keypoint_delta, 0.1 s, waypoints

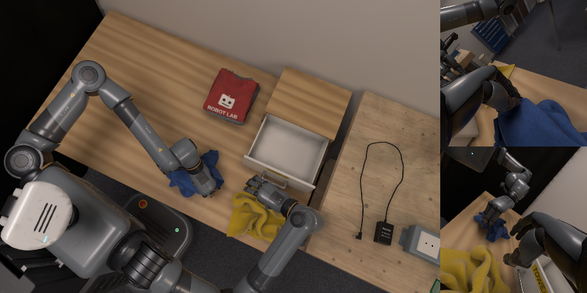R 116 1064 168, -33 90 27, -69 -43 59, 45, tips 17 16 123, 26 77 125, 6 77 125, -15 78 121. L -63 1135 190, 2 100 -3, -62 3 79, 0, tips 16 -38 124, 24 -50 125, 6 -50 125, -13 -48 121. Base. Camera 1196, 0 95 30, 100 0 0

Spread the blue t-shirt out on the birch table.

R501500500502503497496499502t500500500i500500500m500499500r500500500 L491471502499500499507499494t504469485i499517492m500509495r500500500 B500500499
